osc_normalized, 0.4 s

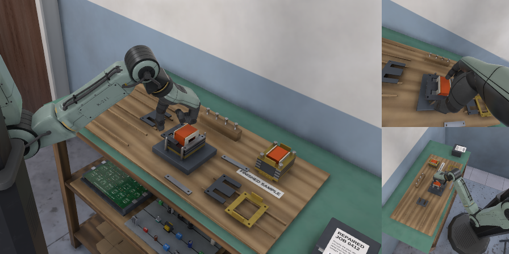R 202 -466 133, 10 3 -99, 28 -96 0, 50, tips 19 9 149, 19 103 150, 8 52 90, -13 48 79. Base. Camera -632 -324 744, 79 -18 -59, -16 -98 9

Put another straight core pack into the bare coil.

[-0.356, 0.005, -0.079, -0.008, 0.028, -0.803, 0.11, 0.000, 0.000, 0.000, 0.000, 0.000, 0.000, 0.000, 0.000, 0.000, 0.000, 0.000, 0.000, 0.000, 0.000, 0.000]
